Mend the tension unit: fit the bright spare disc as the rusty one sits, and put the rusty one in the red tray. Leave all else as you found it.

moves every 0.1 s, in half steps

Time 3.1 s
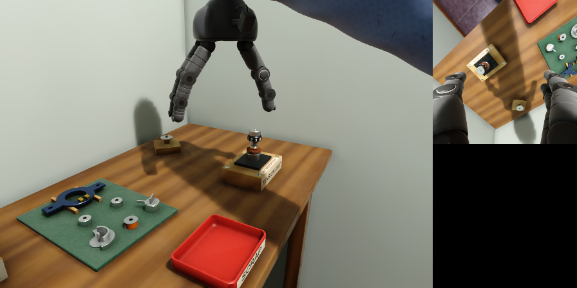C522 R504535382500600499405500467152t500408677i515590678m485590678e578514284

hold
hold
hold
R501498497504516503500t500501500i500499500m500499500
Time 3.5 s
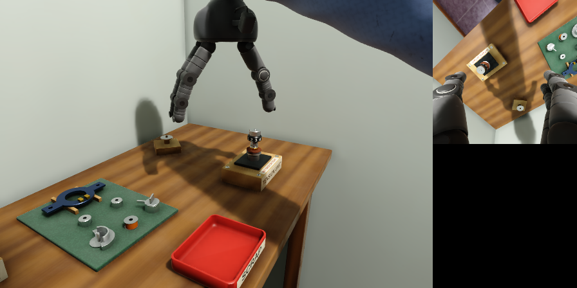C522 R504535383500600499405500469152t500408677i515590678m485590678e578513285

R503498496506532504500t500510500i500490500m500490500
R505498497506546504500t500512500i500488500m500488500
R507498501501554502500t500511499i500489499m500489499
R507500501499558503500t500508499i500490499m500490499
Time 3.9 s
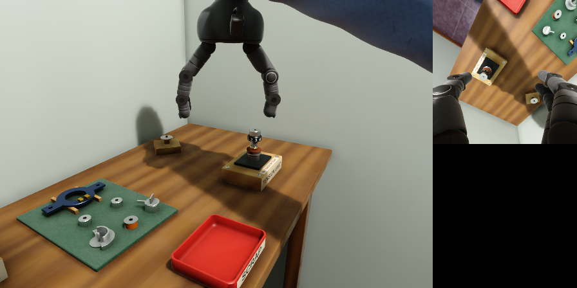C522 R505535383499600502400498504132t500421677i515576678m485576678e582515285

R505500502499558503500t500507500i500489500m500489500
R507500501498560501500t500506500i500488500m500488500
R507498501498560501500t500506500i500488500m500488500
R506498499498558501500t500507500i500488500m500488500
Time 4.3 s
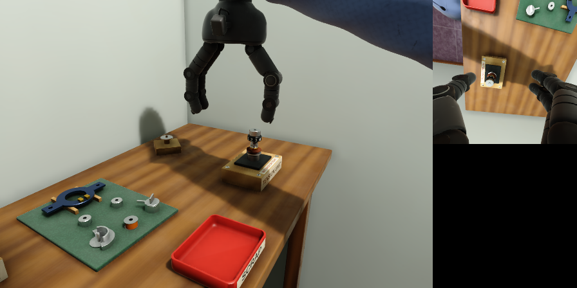C522 R507536384498600502412498547110t500430677i515562678m485562678e587514289

R506500499498558501500t500508500i500488500m500488500
R507500501500558500500t500508500i500488500m500488500
R505500502500558500500t500509500i500488497m500488497
R507500501499558503500t500509500i500488492m500488492e519492524
